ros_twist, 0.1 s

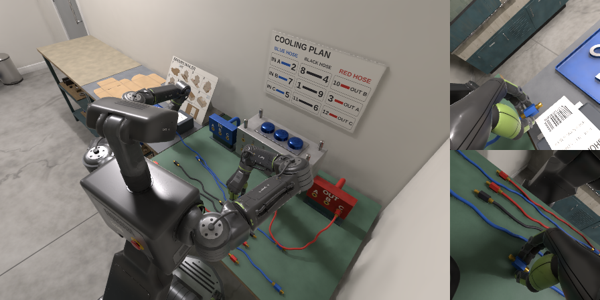R 384 -110 15, 5 -8 -100, -98 17 -6, 17, tips 15 28 124, 23 62 125, 6 58 124, -10 40 66, -22 39 59. L 523 433 98, 9 4 -99, 94 -33 7, 10, tips 16 -34 124, 24 -61 125, 6 -57 124, -10 -43 56, -22 -42 51. Base. Camera -177 -389 922, 60 39 -70, 56 -83 2

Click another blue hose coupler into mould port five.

right_twist: {linear: {x: 0.000, y: 0.000, z: 0.000}, angular: {x: 0.00, y: 0.00, z: 0.00}}
right_gripper: {position: 0.008}
right_thumb: {thumb_x: 0.009, thumb_y: 0.105, thumb_z: -0.029}
right_index: {index_x: 0.001, index_y: -0.048, index_z: -0.012}
right_middle: {middle_x: 0.000, middle_y: 0.007, middle_z: -0.020}
right_ring: {ring_x: 0.000, ring_y: 0.000, ring_z: 0.000}
right_little: {little_x: 0.000, little_y: 0.000, little_z: 0.000}
left_twist: {linear: {x: 0.000, y: 0.000, z: 0.000}, angular: {x: 0.00, y: 0.00, z: 0.00}}
left_gripper: {position: 0.000}
left_thumb: {thumb_x: 0.000, thumb_y: 0.000, thumb_z: 0.000}
left_index: {index_x: 0.000, index_y: 0.000, index_z: 0.000}
left_middle: {middle_x: 0.000, middle_y: 0.000, middle_z: 0.000}
left_ring: {ring_x: 0.000, ring_y: 0.000, ring_z: 0.000}
left_little: {little_x: 0.000, little_y: 0.000, little_z: 0.000}
cmd_vel: {linear: {x: 0.000, y: 0.000}, angular: {z: 0.00}}
